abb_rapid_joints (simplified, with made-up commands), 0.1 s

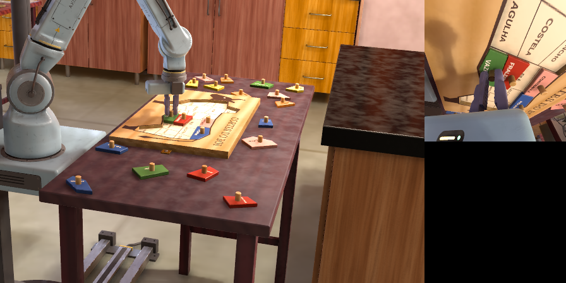R joints -31 22 4 127 -12 36 88, 380 221 38, 0 1 -100, 87 50 0, 11. Torso joints 466. Base. Camera 849 -1406 575, -20 92 -35, 97 23 5
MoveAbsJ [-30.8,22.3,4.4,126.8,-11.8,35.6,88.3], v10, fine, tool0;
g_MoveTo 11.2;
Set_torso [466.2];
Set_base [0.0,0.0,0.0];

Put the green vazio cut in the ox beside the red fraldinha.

MoveAbsJ [-30.8,22.4,4.4,126.9,-11.8,35.4,88.4], v20, fine, tool0;
g_MoveTo 26.2;
